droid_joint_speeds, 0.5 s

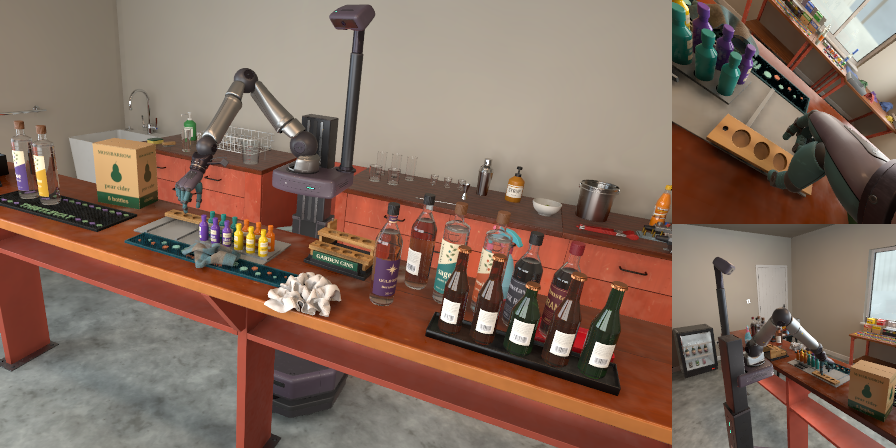R joints 83 49 52 111 -50 11 -3, 469 -251 63, 0 0 -100, 100 0 0, 35, tips 15 12 124, 15 81 125, 6 43 74, -10 40 66, -22 39 60. Torso joints 858. Base. Camera 1826 819 674, -88 -32 -35, -37 92 9

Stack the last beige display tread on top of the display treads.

[-0.19, 0.06, -0.27, -0.01, -0.06, -0.21, 0.05, 0.63, 0.000, 0.000, 0.000, 0.000, 0.000, 0.000, 0.000, 0.000, 0.000, 0.000, 0.000, 0.000, 0.000, 0.000, 0.000, 0.000, 0.000, 0.000, 0.000]
